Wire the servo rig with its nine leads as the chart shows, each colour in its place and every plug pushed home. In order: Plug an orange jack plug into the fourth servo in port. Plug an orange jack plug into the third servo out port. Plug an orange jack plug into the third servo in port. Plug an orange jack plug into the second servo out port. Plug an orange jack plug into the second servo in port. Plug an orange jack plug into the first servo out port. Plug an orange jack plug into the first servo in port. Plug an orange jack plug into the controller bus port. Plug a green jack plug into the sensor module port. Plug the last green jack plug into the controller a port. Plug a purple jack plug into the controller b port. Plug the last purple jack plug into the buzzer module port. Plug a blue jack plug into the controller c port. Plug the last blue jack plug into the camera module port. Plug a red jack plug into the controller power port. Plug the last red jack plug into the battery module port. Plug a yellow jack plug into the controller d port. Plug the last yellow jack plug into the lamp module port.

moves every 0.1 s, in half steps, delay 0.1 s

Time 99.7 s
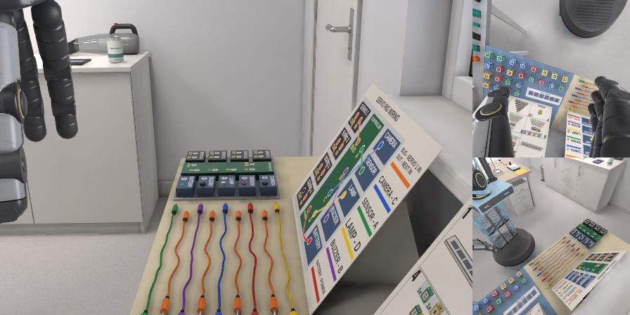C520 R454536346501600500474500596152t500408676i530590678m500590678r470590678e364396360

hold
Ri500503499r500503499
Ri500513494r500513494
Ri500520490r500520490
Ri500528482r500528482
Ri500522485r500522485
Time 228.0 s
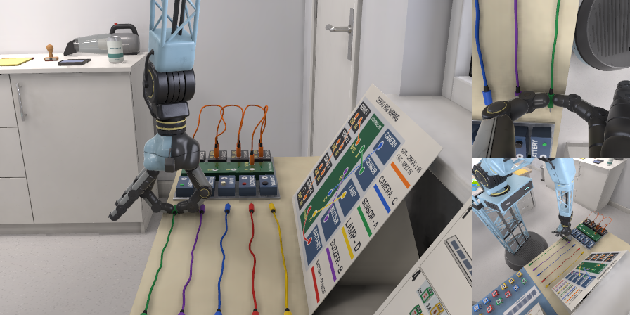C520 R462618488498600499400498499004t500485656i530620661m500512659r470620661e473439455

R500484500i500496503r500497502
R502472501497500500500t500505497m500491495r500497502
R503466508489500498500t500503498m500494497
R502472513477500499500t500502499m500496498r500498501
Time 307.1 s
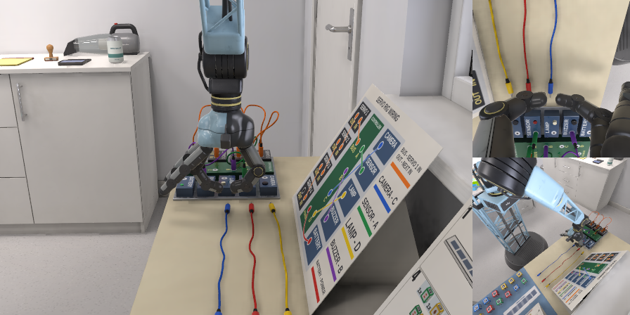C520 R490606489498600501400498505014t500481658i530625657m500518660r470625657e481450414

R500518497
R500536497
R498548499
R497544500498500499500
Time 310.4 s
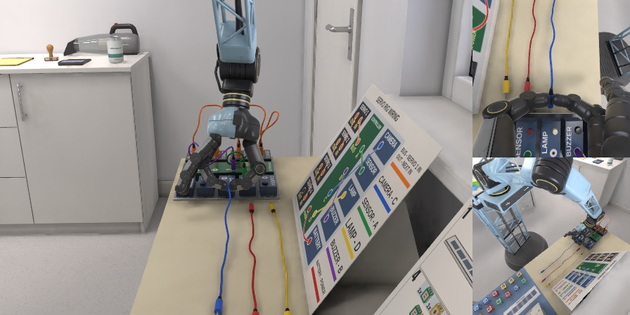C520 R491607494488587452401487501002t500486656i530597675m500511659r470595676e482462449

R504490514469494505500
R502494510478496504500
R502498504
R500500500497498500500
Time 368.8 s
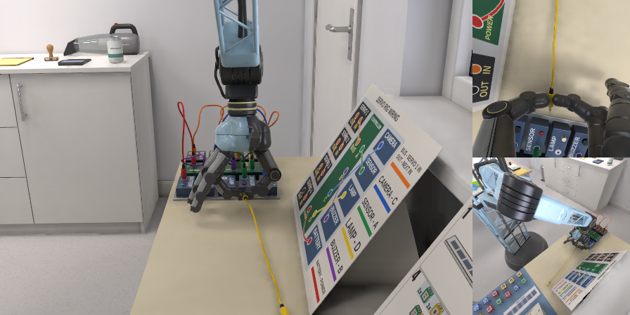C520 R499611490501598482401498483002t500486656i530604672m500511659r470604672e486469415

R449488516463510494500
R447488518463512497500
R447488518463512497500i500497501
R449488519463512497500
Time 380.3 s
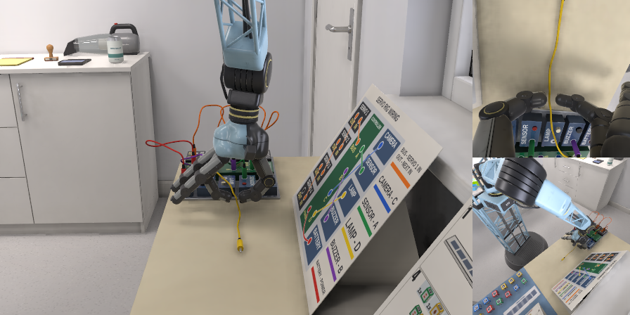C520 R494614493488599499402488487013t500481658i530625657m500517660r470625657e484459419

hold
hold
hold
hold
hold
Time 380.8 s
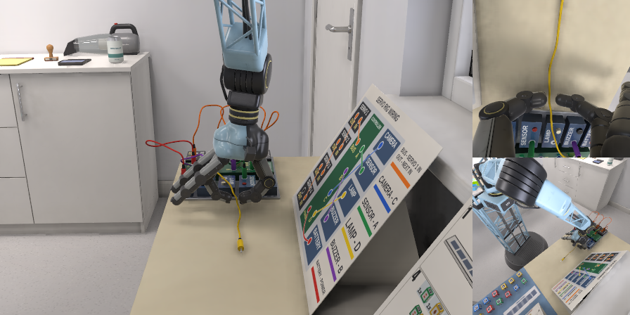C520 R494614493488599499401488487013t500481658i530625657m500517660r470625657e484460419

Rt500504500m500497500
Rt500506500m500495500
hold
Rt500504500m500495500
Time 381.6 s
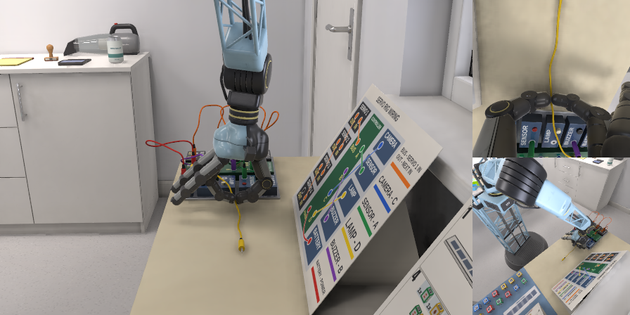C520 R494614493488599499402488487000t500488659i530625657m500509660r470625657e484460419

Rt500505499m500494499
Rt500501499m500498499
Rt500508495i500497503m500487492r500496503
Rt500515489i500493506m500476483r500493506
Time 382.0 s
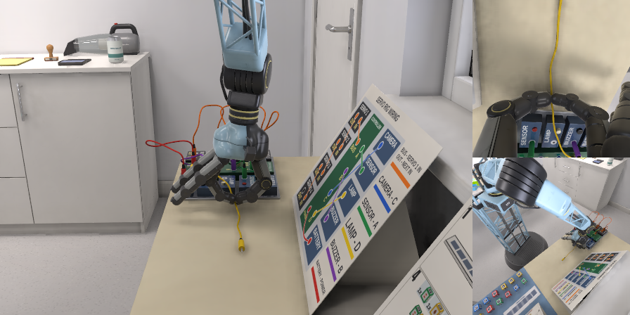C520 R494614493488599499402488487000t500489659i530625657m500509662r470625657e484460419

Rt500520485i500493506m500469476r500493506
Ri500492506r500492506
Ri500492506r500492506
Ri500492506r500492506
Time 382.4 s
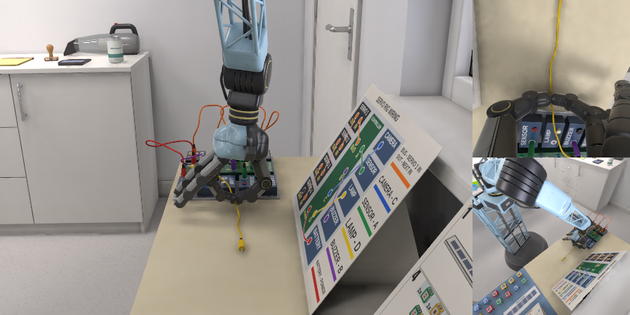C520 R494614493488599499401488487000t500489659i530616664m500507661r470616664e484460419

R500490497i500492505r500492505
R501472493500500497500i500492505r500492505
R502460483i500492505r500492505
R502458470501502496500i500492505r500492505
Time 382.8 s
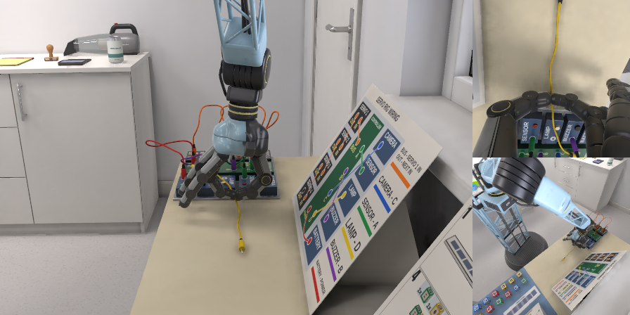C520 R495610492490599499401490487000t500489659i530606671m500507661r470606670e483457418

R504466456501504496500r500492504
R503476444501506496500i500497502
R501488435500506497500
R499494431501508498500r500496501
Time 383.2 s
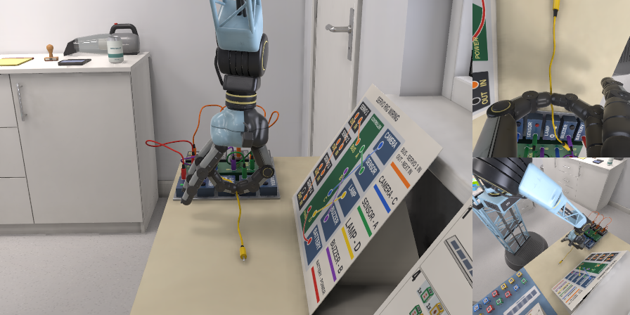C520 R495604482493600500401493490000t500489659i530600675m500507661r470598675e480448412

R499496431500508500500i500501499r500497501
R498500432500506500500
R495504432498506499500
R495506429498506499500i500498501e487492454
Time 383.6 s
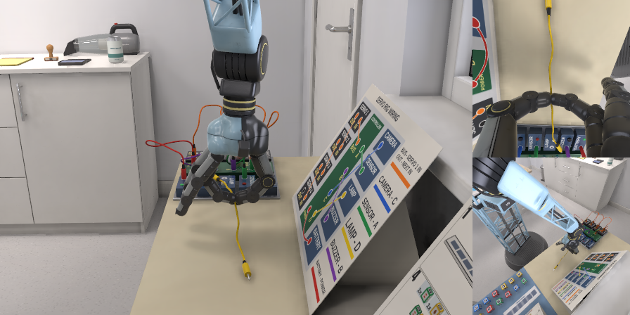C520 R495604468494600500400494495000t500489659i530601674m500507661r470595676e476444402

R494508431500506500500i500497501e488500453
R494512434499506502500
R494516439499504502500i500498501
R495522445500502503500i500497501
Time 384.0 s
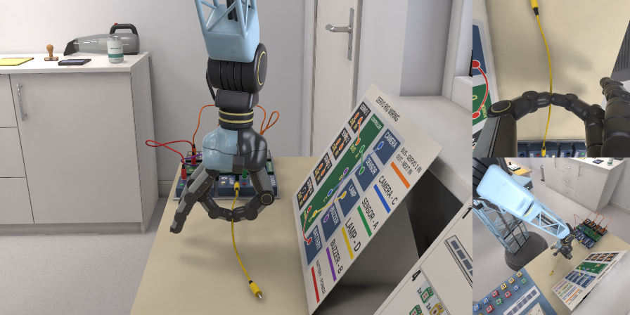C520 R493606454494600500400494500000t500489659i530598675m500507661r470594676e474443393

R495528454500502506500
R499528462
R498522475i500499500
R499510489499500502500
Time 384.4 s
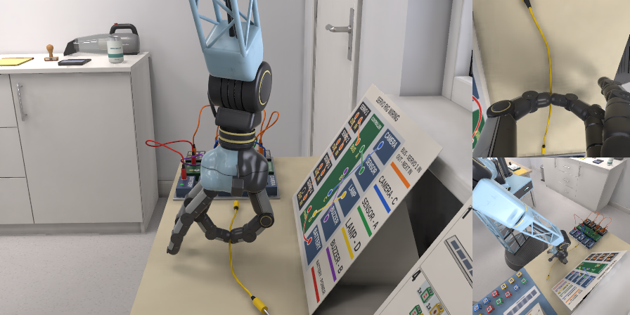C520 R493611444491600500400491501000t500489659i530595676m500507661r470594676e473446386

R500502497
hold
hold
hold
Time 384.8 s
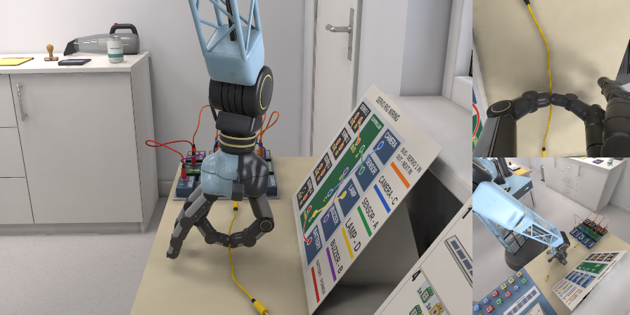C520 R492612444490600500400490501000t500489659i530594676m500507661r470594676e473448385

R500500500
hold
hold
hold
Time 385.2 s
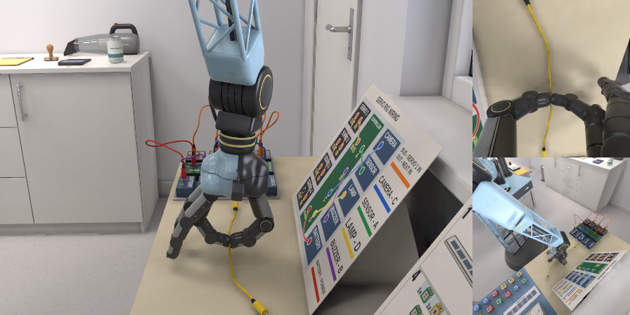C520 R492612444490600500400490501000t500489659i530594676m500507661r470594676e473448385

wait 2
Rt500517487i500504499m500475480r500504499
Rt500506493i500516492m500489490r500516492
Rt500495499i500518490m500505498r500518490
Rt500492499i500519488m500509499r500519488
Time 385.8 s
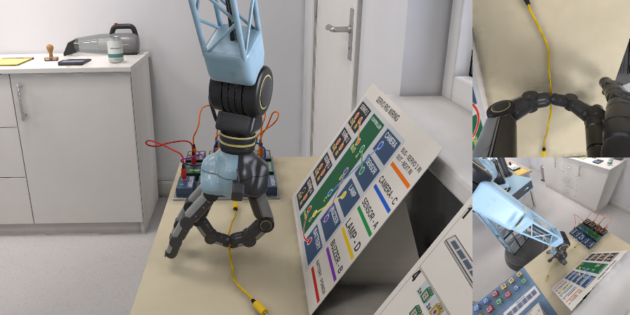C520 R492612444490600500400490501000t500489659i530600674m500508661r470600674e473448385

Rt500491500i500516489m500510500r500516489
Rt500494500i500513490m500508501r500513490
Rm500503501
Rr500503497
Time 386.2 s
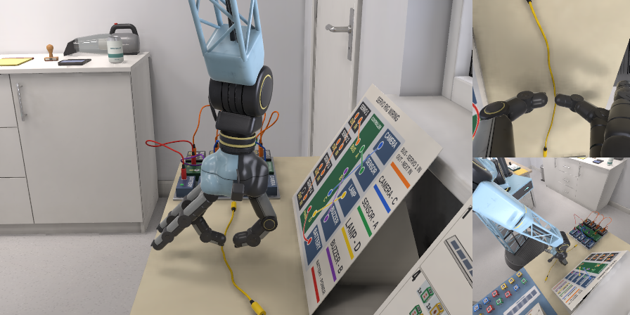C520 R492612444490600500400490501013t500481658i530622660m500517659r470622660e473448385

R499486507t500500501
R500462518t500500501m500499500
R502460549501500498500r500503497
R503478590501500496500
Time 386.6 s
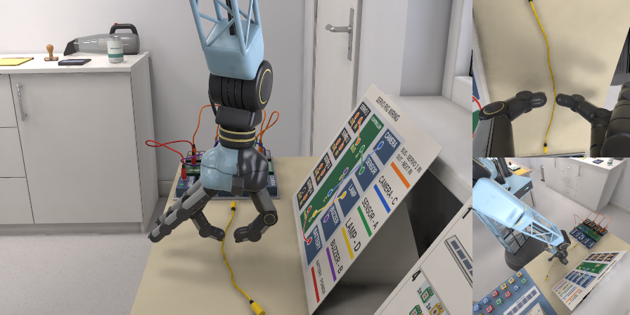C520 R492609445491600500400491501014t500480658i530625657m500518660r470622660e472445386

R503496619500498494500
R502502626500498494500
R501502623500498494500e524514595
R503502622501500493500e519516591
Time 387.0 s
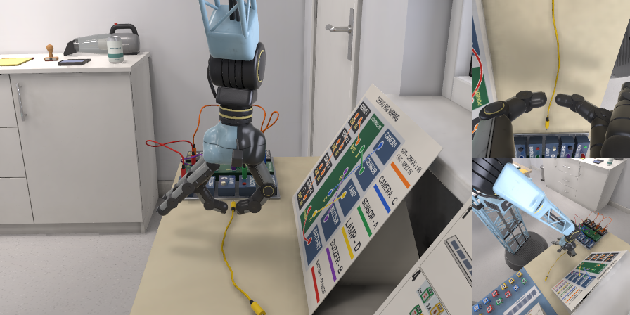C520 R493606467494600500400494500014t500480658i530625657m500517660r470622659e477444402

R502502608e514514581
R500500582501500496500e509510563
R502500547
R500500518
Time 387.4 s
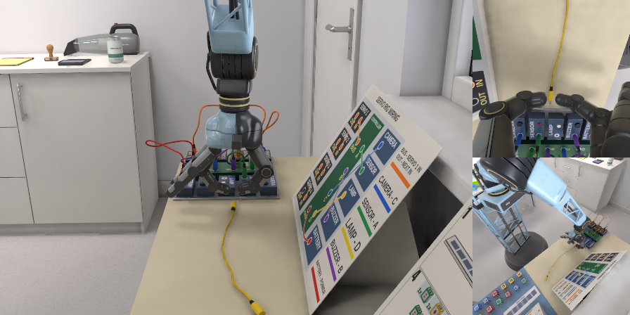C520 R494606489497600500400497500014t500480658i530625657m500517660r470622659e480447419

hold
hold
R498518499
R497536500
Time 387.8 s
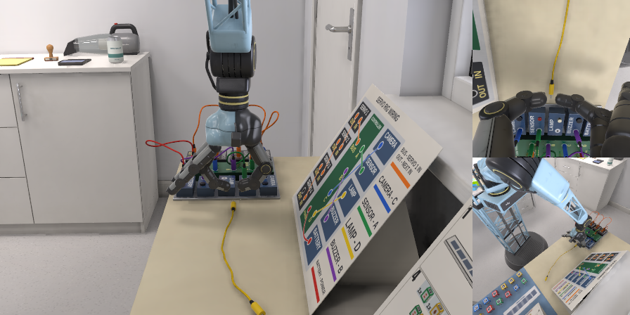C520 R494606492498600500400498500014t500480658i530625657m500517660r470622659e480448421

R497546500501502498500
R496544499
R496536499
R497524500500500500500
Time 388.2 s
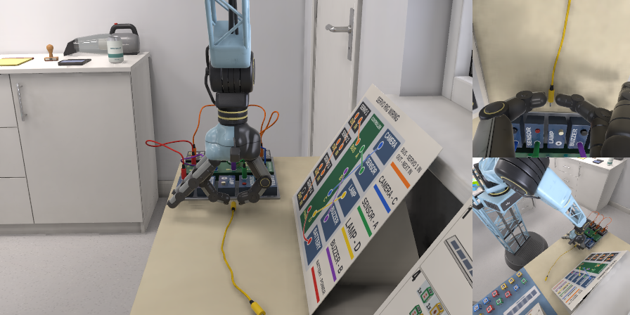C520 R493615491498600501400498501014t500480658i530625657m500517660r470622659e482453424

R500510500
hold
hold
Rt500503500m500497500r500503497
Rt500504500m500495500
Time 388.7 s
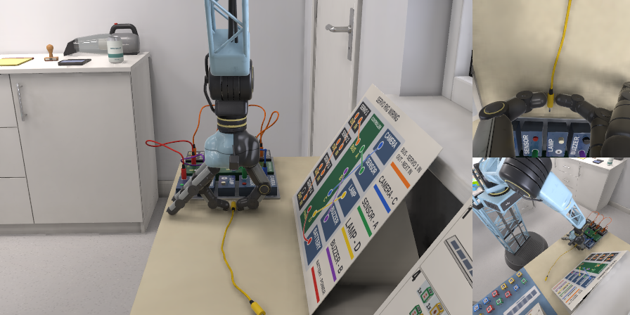C520 R493618492499600501400499501013t500481657i530625657m500517660r470622659e483455425

hold
Rt500504500m500495500r500503497
Rt500501499i500499501m500495498r500503498
Rt500508495i500496503m500485491r500499500
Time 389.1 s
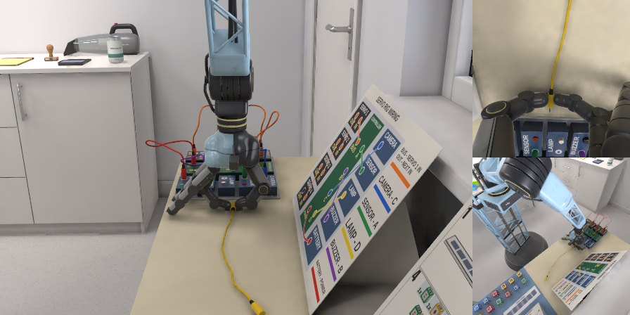C520 R493618492499600501400499501007t500484657i530625657m500514660r470621660e483455425

Rt500513491i500493506m500477484r500496503
Rt500511493i500493506m500481488r500492506
R500494500t500510495i500492506m500484491r500492506
R500480500t500507497i500492506m500488494r500492506
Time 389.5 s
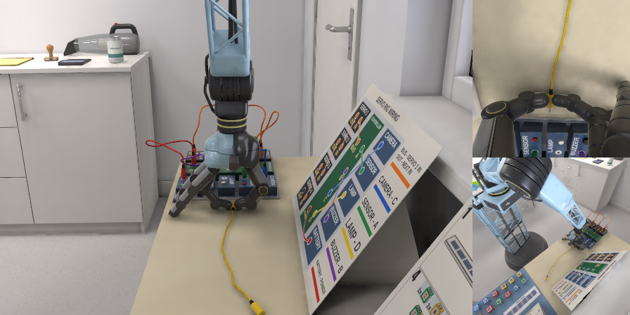C520 R493618492498600501400498501003t500484656i530620661m500511658r470619661e483455425

R496468502493500499500i500495504m500490495r500492506
R488466505484500500500i500495503r500494504
R478474510473500500500
R474484512467498501500t500507497i500499500m500488494r500499501
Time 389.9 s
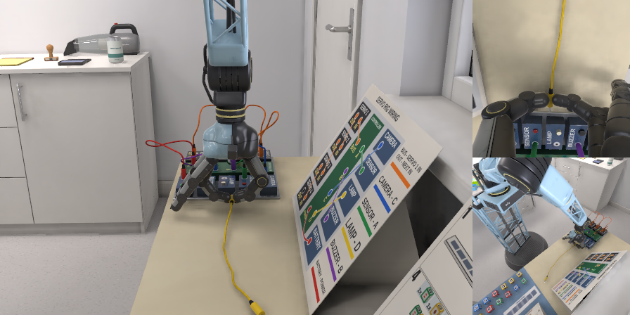C520 R492613492498600496400498501003t500485657i530613667m500511659r470610668e481451427

R471488512465498501500i500499501
R471490512463498500500
R470490511463500500500
R468490512463500500500t500508496r500501499
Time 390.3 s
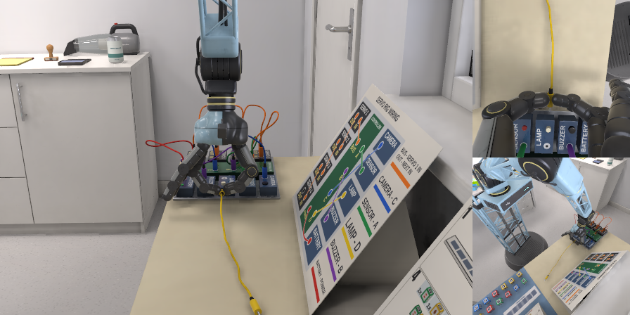C520 R486610493498596473400498500003t500485657i530610668m500511659r470609669e480450445

R471490512463498500500
R471490512462498501500
R472490510465498501500t500506497i500501499m500490495
R477492509469500499500t500504499i500502498m500493497r500501499
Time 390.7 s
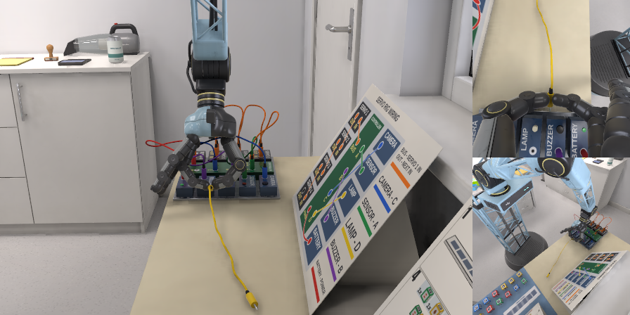C520 R480607495498585447400497500003t500485657i530609669m500511660r470610668e476456467

R483494507477500499500t500503499i500504497m500495498r500503498
Ri500505496r500505497
Ri500505497r500505497
R500498497i500504497r500503497
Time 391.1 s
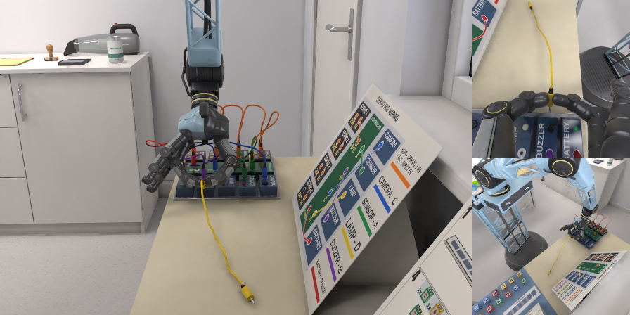C520 R477606496498577437400498500003t500485658i530613666m500511660r470613666e474459473

Rr500503498
Rr500502498
hold
Rr500502498
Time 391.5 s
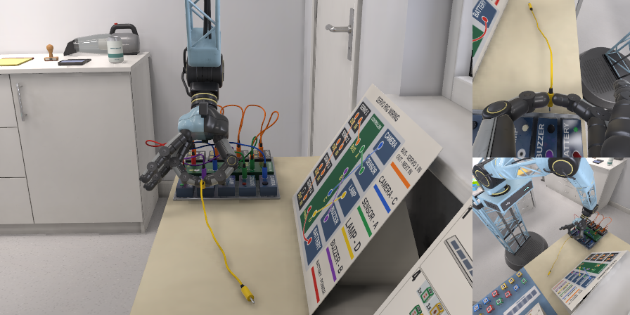C520 R477606496498577436400498500003t500485658i530616664m500511660r470619662e474459473

hold
hold
hold
hold
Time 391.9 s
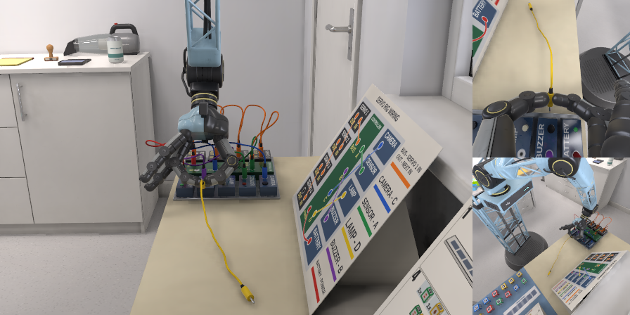C520 R477606496498577436400498500003t500485658i530616663m500511660r470617664e474459473

hold
Ri500510492r500506495
hold
Rr500506495
Rr500506494
Rr500505495
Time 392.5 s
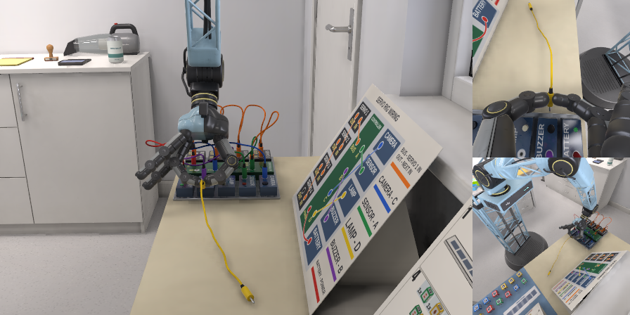C520 R477606496498577436400498500003t500485658i530626656m500511660r470621660e474459473

Rr500505496
hold
hold
hold
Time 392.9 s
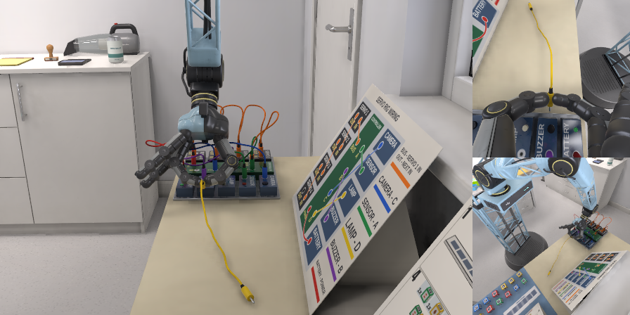C520 R477606496498577436400498500003t500485658i530626656m500511660r470625656e474459473

hold
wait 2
Ri500497502r500496504
Ri500496503r500495505
Ri500496503r500494505
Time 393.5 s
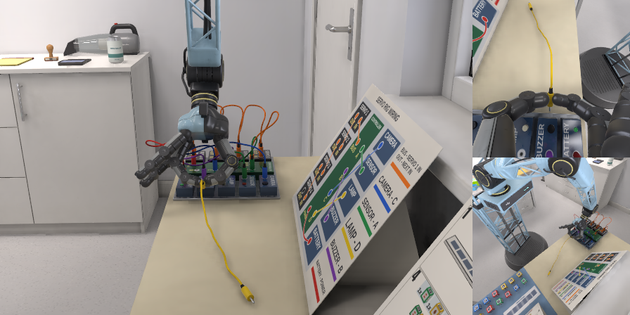C520 R477606496498577436400498500003t500485658i530625656m500511660r470626655e474459473

Ri500495504r500495504
hold
Rr500497502
hold
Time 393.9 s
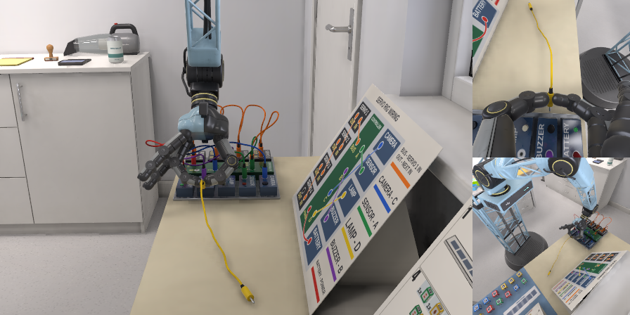C520 R477606496498577436400498500003t500485658i530620661m500511660r470620661e474459473

hold
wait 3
R498504496511500499500
R497508492524500500500i500499501
R495508485534500500500
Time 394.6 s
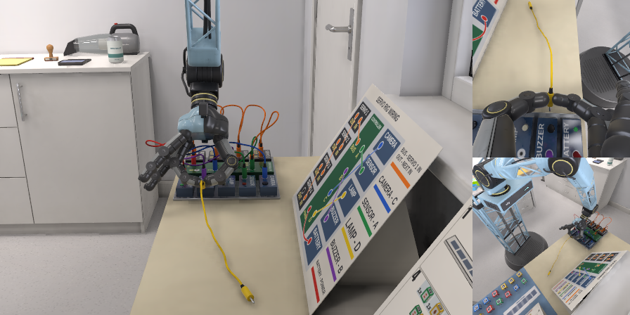C520 R477606496499579439400498500003t500485658i530618662m500511660r470617663e474458472

R493508483541502501500
R493510483545502500500e518460394
R495510482547502501500e515466391
R493512483546500503500e511476399
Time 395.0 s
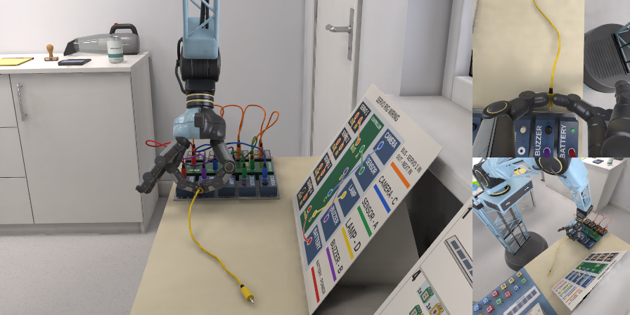C520 R475609493499592462400499500003t500485658i530618663m500511660r470617663e477450455

R495516485543500500500e509484407
R495524488537500500500e510500421
R495532490531500501500e511512438
R497530495523500501500e509516463
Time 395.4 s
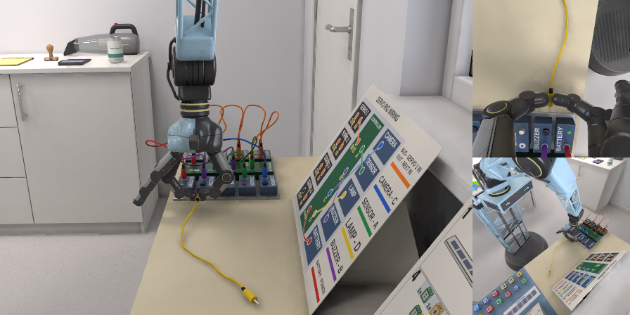C520 R474612491499599490400499500003t500485658i530618663m500511660r470617663e479446437

R498524496e507516480
R498518499504500501500e506514490
R500514500
R500512500
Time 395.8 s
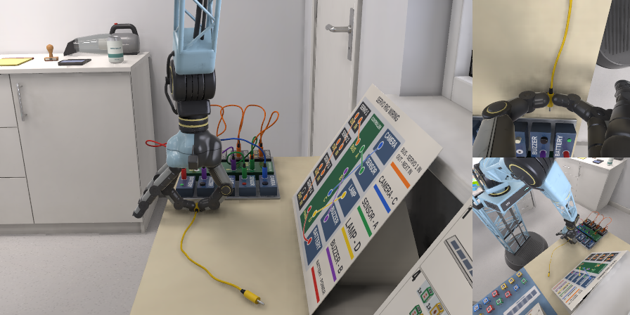C520 R474617491498600500400498500003t500485657i530618663m500512660r470617663e481450432

hold
R498510499
hold
hold
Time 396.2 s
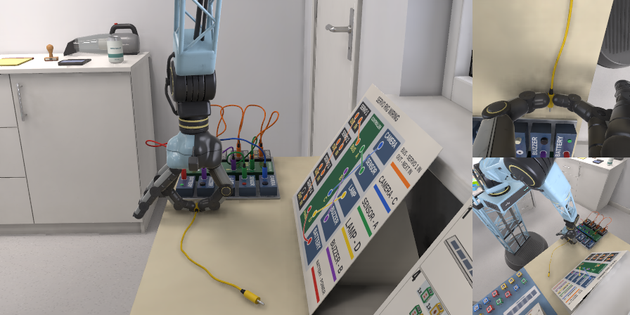C520 R474618491498600501400498500003t500485656i530618663m500512659r470617663e481450432

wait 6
R498506499t500501500m500497499
R498504499t500501500m500499500
Rt500499500m500501500
hold
Rt500498500m500501500
Rm500502500
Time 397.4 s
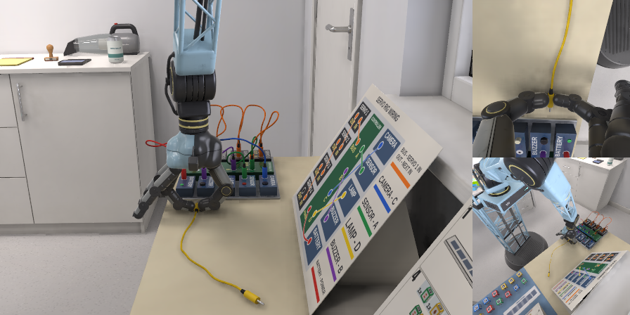C520 R474618491498600501400498500005t500484656i530618663m500513659r470617663e481450432

Rt500497500m500502500
Rm500502500
Rt500497501m500502501
Rt500500502i500507494m500501501r500508494
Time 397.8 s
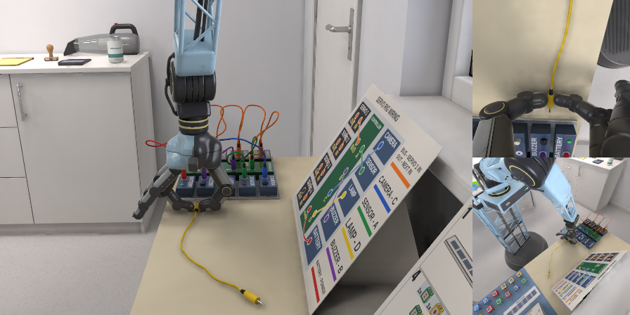C520 R474618491498600501400498500009t500482656i530618663m500514659r470617663e481450432

Rt500504502m500497501
hold
Rt500504501m500496501r500501499
R500504500t500502499i500500501m500496498r500499501
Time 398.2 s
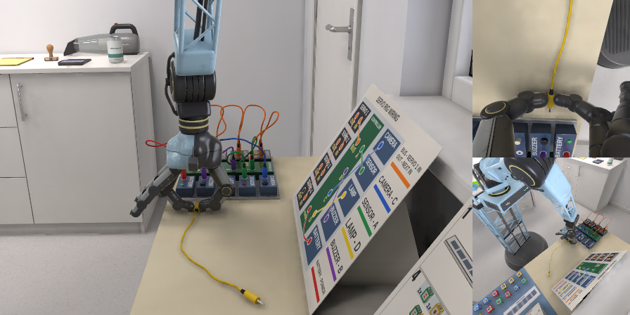C520 R474618491498600501400498500007t500484657i530624658m500514660r470625657e481450432

Rt500507496i500495504m500487492r500496503
Ri500493506r500494505
Rt500505498i500492506m500490495r500494505
Rt500503499i500494505m500494498r500493506
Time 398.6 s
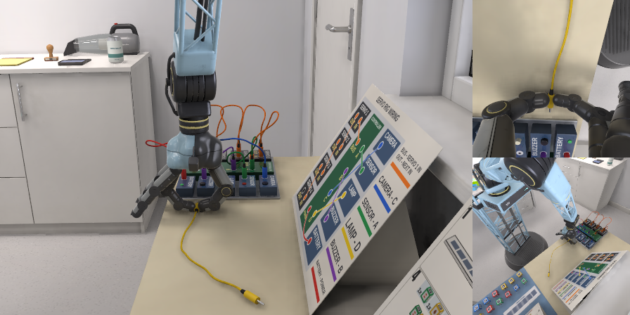C520 R474618491498600500400498500004t500485656i530620660m500512659r470621660e481450432

Rt500501500m500496499r500495504
Ri500499501r500498501
Ri500501499r500503498
Rr500502498
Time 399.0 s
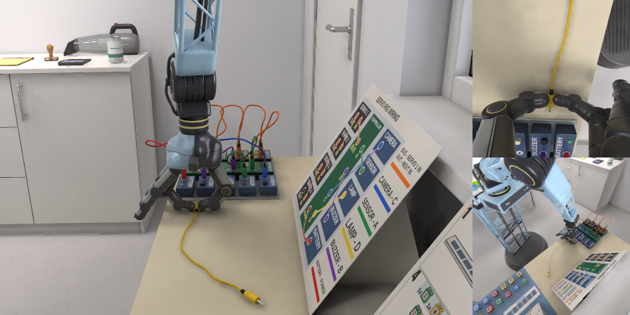C520 R474618491498600501400498500005t500485657i530615665m500513659r470615665e481450432

hold
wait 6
Rt500501500m500498499
Rt500499500m500499500
Rm500501500
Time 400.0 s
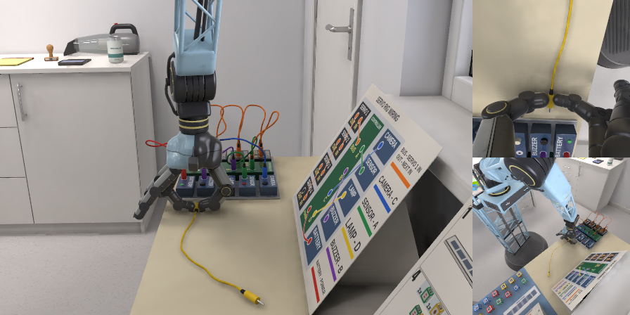C520 R474618491498600501400498500005t500484657i530616664m500513659r470617663e481450432

Rt500499500
Rt500499500m500502500
Rt500498500
Rt500496501m500503501
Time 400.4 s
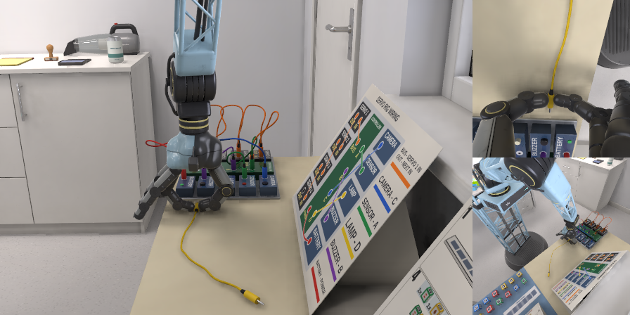C520 R474618491498600500400498500007t500483656i530616664m500514659r470617663e481450432

Rt500496501m500504501
Rt500496501
Rm500504501
Rt500497501
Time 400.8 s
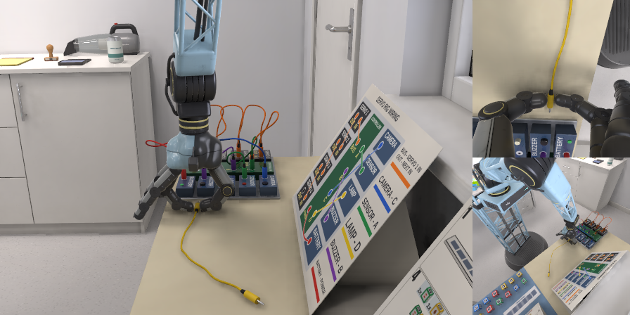C520 R474618491498600500400498500012t500481656i530616664m500516659r470617663e481450432

hold
R500500500
hold
R498498499m500501501
R498494499t500499501
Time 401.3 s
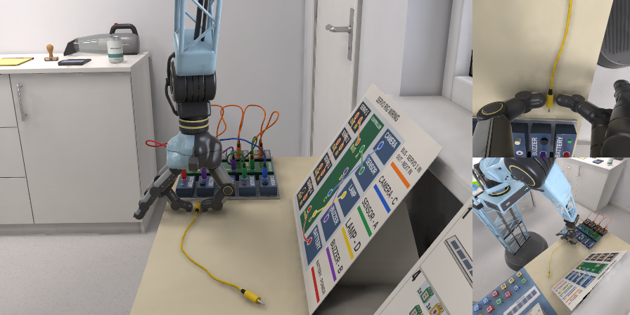C520 R474618491498600500400498500015t500479656i530616664m500518659r470617663e481450432

R500492500t500500501i500501499r500501499
R500492500t500501501i500505497m500499500r500504497
R500494500i500506495r500506495
Ri500506495r500506495
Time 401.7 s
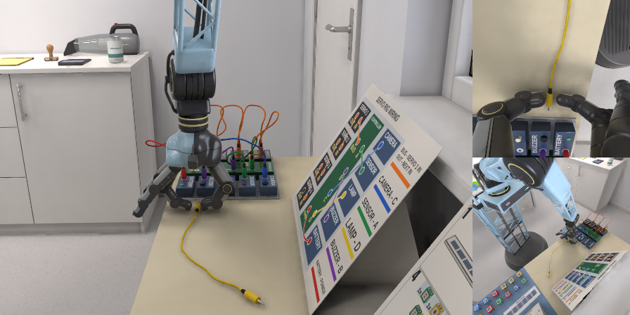C520 R474616491498600500400498500016t500479658i530619661m500518660r470619662e480448431

hold
Ri500503498r500503498
hold
hold
